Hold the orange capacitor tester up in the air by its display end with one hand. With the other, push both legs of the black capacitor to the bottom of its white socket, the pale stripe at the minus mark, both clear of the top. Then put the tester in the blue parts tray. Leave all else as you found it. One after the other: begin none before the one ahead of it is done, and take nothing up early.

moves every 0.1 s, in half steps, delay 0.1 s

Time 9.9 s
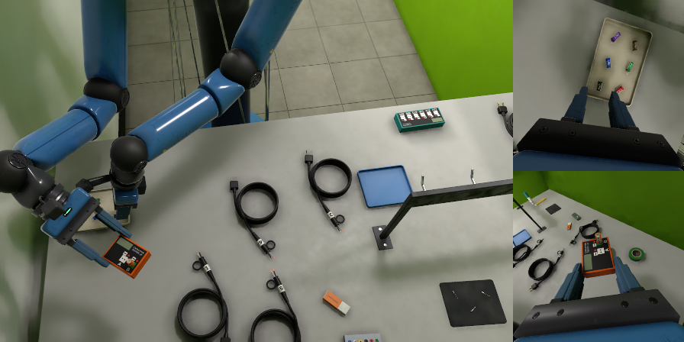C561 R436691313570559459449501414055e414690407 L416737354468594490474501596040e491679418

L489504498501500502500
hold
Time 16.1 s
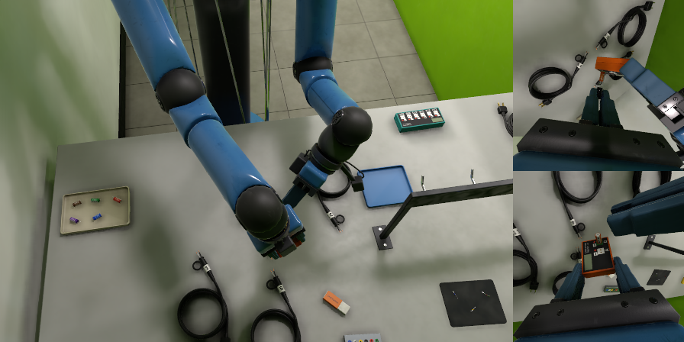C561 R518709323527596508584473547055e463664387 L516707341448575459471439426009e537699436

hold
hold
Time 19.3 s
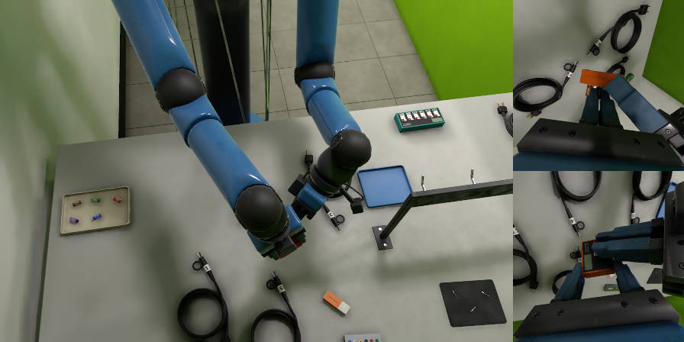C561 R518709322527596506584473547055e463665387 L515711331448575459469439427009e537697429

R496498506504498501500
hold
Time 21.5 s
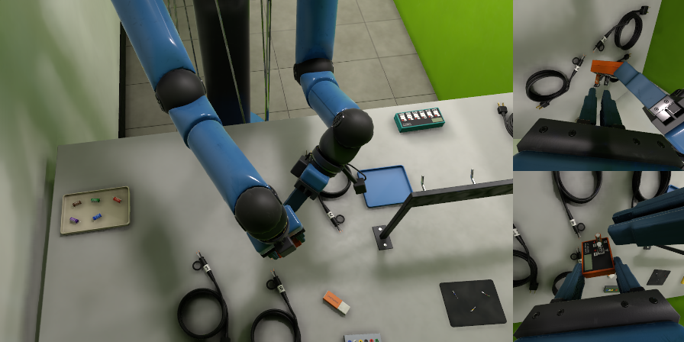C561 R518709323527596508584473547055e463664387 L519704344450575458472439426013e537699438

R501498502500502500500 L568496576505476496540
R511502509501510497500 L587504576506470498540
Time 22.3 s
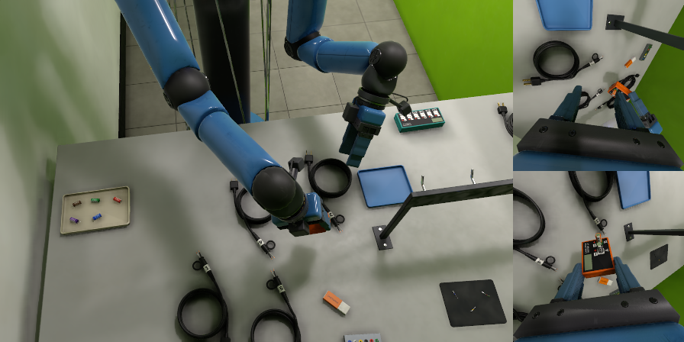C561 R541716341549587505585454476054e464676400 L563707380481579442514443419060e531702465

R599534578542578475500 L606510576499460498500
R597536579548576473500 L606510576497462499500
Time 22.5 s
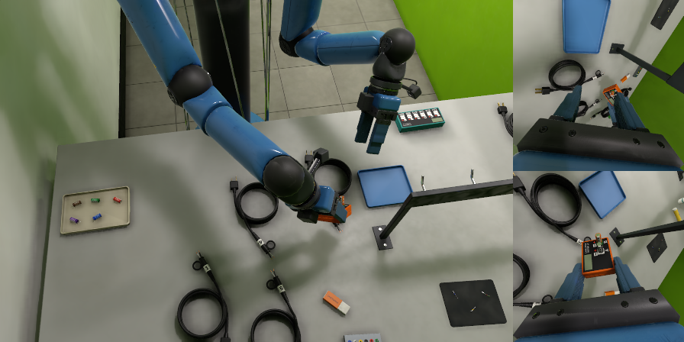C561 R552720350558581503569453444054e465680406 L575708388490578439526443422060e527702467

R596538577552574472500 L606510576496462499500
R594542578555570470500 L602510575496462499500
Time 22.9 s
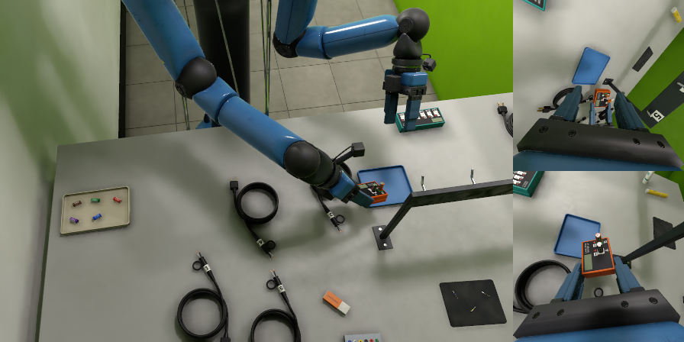C561 R571728364573568500525473407054e467685416 L594709402504576435543440433060e525702464

R571536560547546477500 L549504532497482499500
R550528542537532483500 L524502515
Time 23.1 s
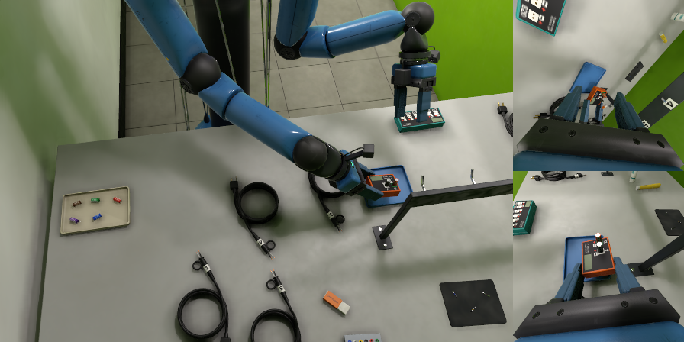C561 R581733373580560498503493400055e469685420 L600710406509575434548439437060e526702463

R531514523523520488500
R512506511511510494500 L501500502500498500500
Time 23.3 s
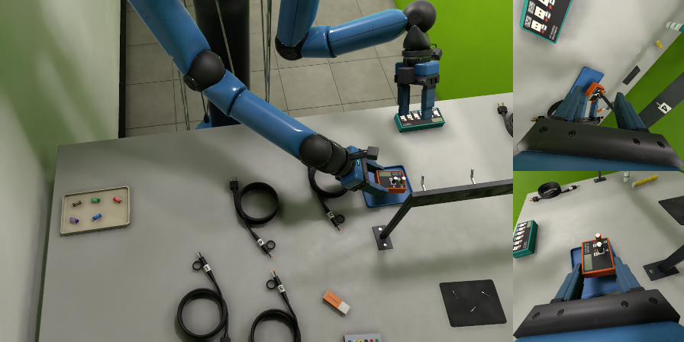C561 R584735375582558497497500400055e471685420 L601710407510575435548439437060e526702463

hold
hold
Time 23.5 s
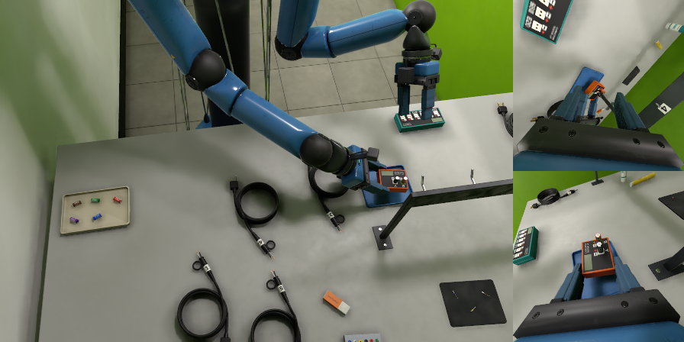C561 R584735375582557497496501400055e471685421 L601710407510575434549439438060e526702463

hold
R500506500
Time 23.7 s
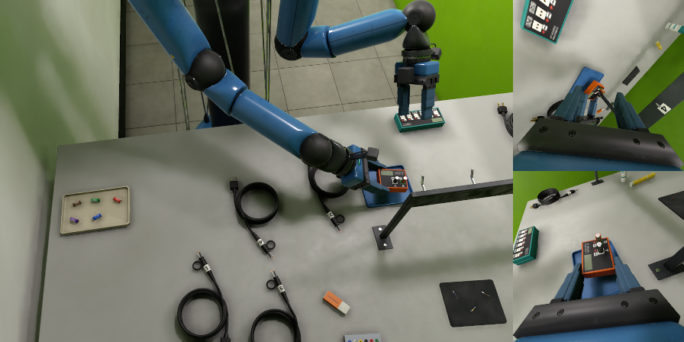C561 R584735375582557497496500400055e471685421 L601710407510575434549439438060e526702463

R500514500
R501522502
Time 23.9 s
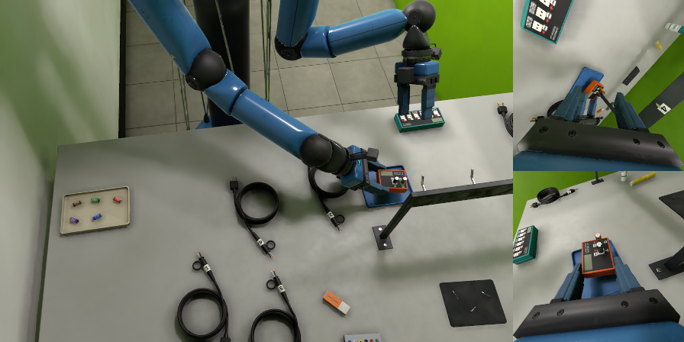C561 R584736375582558497496500400055e471684421 L601710407510575434549439438060e526702463

R501526502499500498500
R501524502
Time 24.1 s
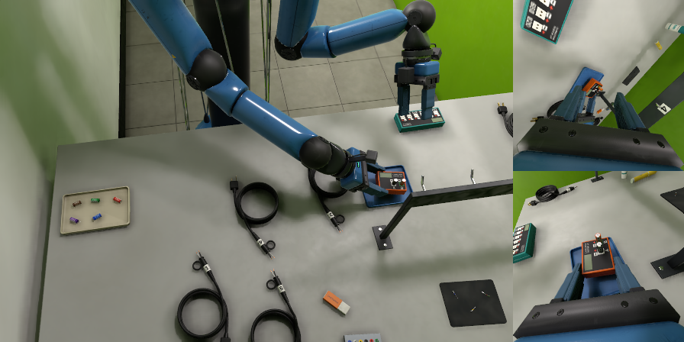C561 R584740375582557497496500400055e472684420 L601710407510575435549439438060e526702463

R500518500
R500510500
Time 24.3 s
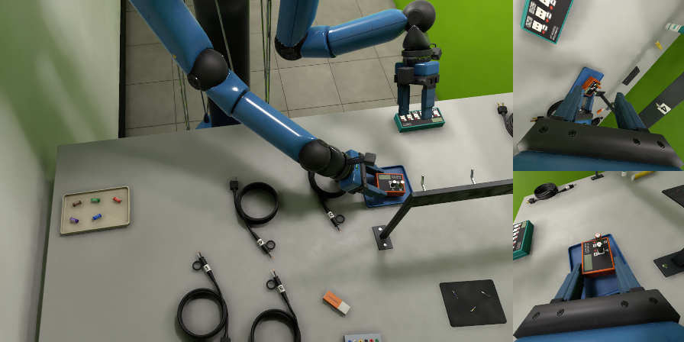C561 R584742375582557497496500400055e473683420 L601710407510575435549439438060e526702463

R498506501500498500510
hold
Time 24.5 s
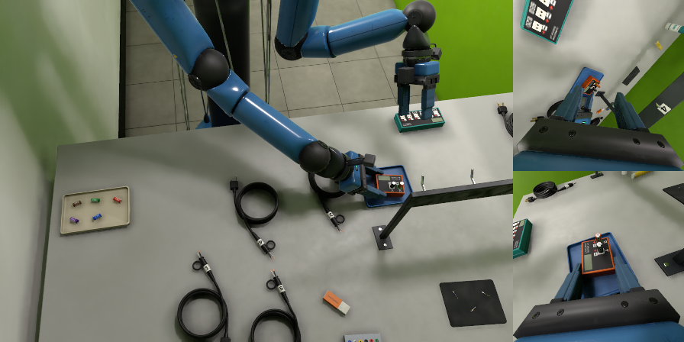C561 R584742375582557498497500400055e473683419 L601710407510575434549439438060e526702463

R500500500500500500500
hold
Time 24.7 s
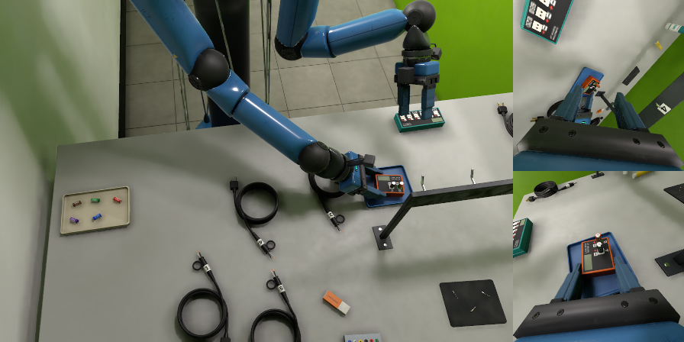C561 R584742375582557498497500400064e473682419 L601710407510575434549439438060e526702463

hold
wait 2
R498494501
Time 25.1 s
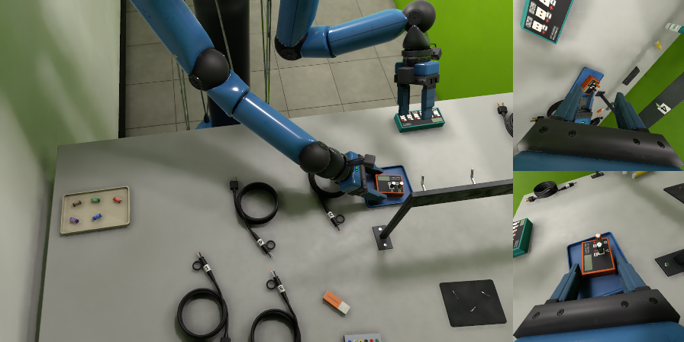C561 R584743375582557498497500400065e473682419 L601710407510575434549439438060e526702463

R496488501
R492476501
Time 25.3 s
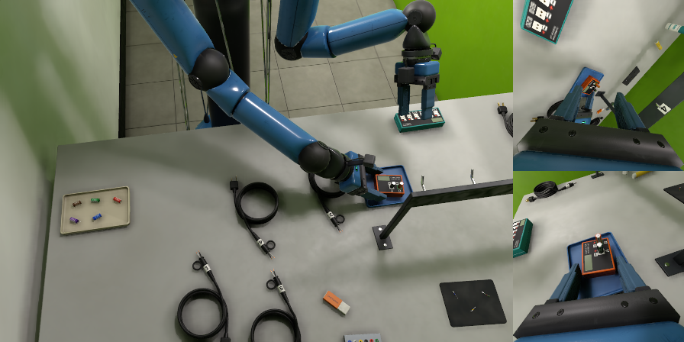C561 R584741375582557498497500400065e472683420 L601710407510575434549439438060e526702463

R489464499
R484446501
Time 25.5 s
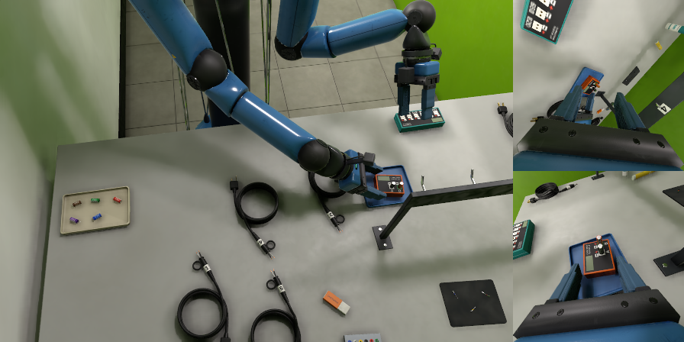C561 R582737375582557497497500400065e470685421 L601710407510575434549439438060e526702463

R477434501
R475434500
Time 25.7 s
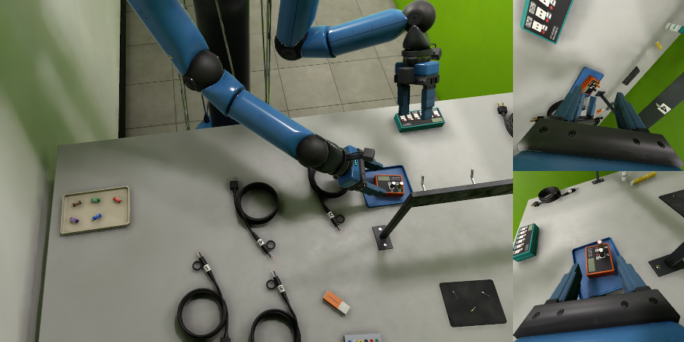C561 R580730375582557497497500400065e467688423 L601710407510575434549439438060e526702463

R477440500
R483454500
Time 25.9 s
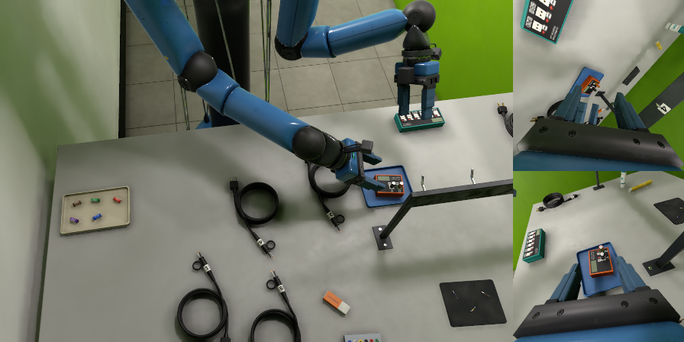C561 R578725375582557497497500400065e464690424 L601710407510575434549439438060e526702463

R490470501
R494486502
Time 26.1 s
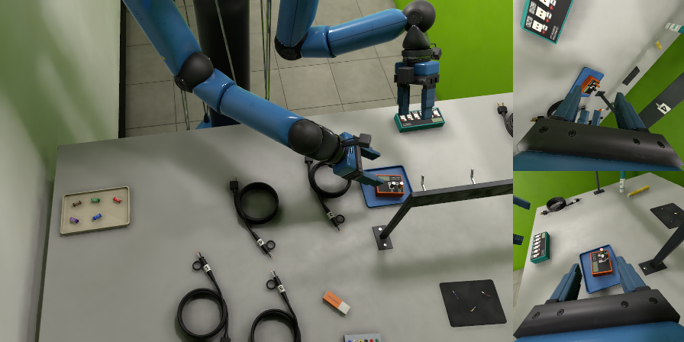C561 R576720375582557497497500400065e463690424 L601710407510575434549439438060e526702463

R498496501
hold
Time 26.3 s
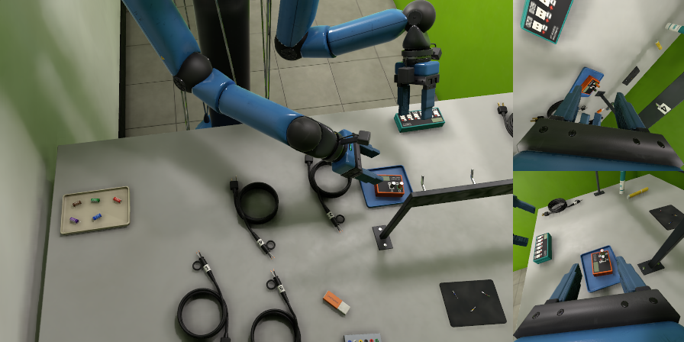C561 R575719376582557498497500400065e463690424 L601710407510575434549439438060e526702463

hold
hold
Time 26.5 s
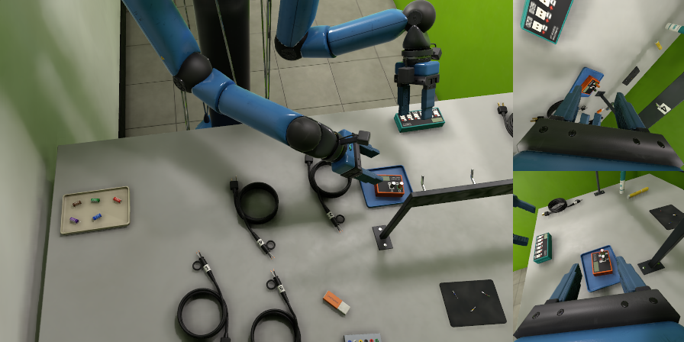C561 R575719376582557498497500400065e463690424 L601710407510575434549439438060e526702463

hold
hold
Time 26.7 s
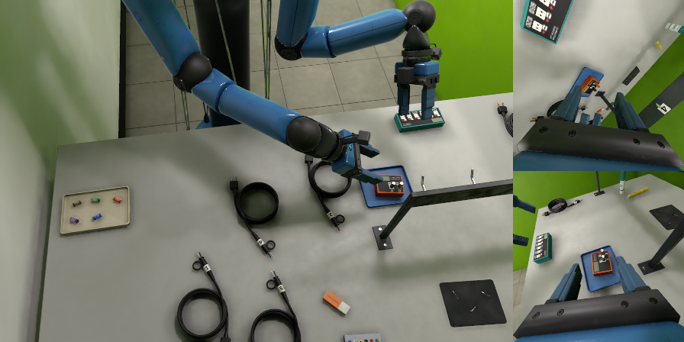C561 R575719376582557498497500400065e463690424 L601710407510575434549439438060e526702463

hold
hold
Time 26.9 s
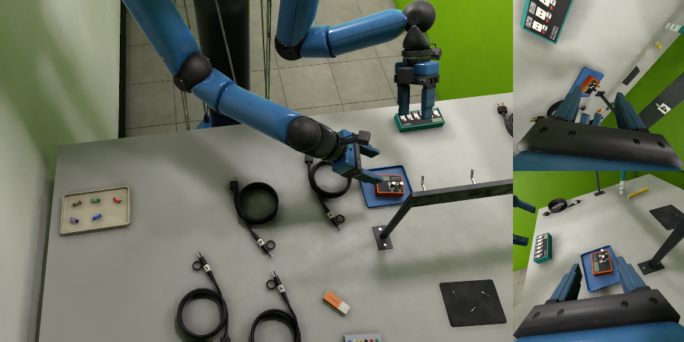C561 R575719376582557498497500400065e463690424 L601710407510575434549439438060e526702463

hold
hold
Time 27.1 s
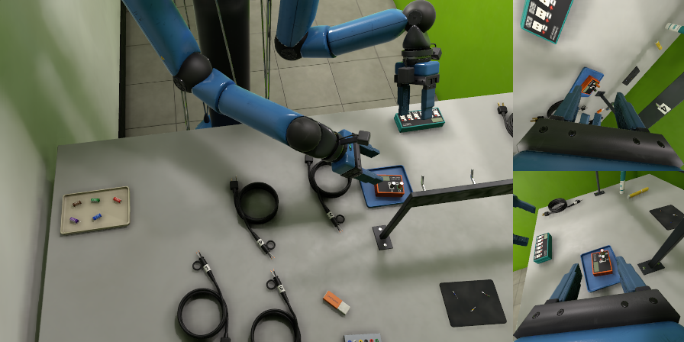C561 R575719376582557498497500400065e463690424 L601710407510575434549439438060e526702463

done
